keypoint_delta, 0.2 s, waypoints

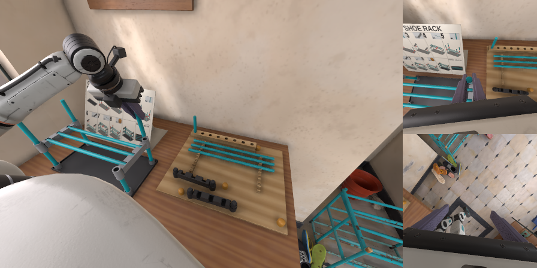R 470 308 -179, 0 100 0, 26 0 -97, 128. L -225 312 478, 6 88 46, 99 0 -13, 15. Base. Head 40 40. Camera 574, 0 64 77, 100 0 0

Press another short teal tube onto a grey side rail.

R500500500 L499501500485500501515500497 E499500
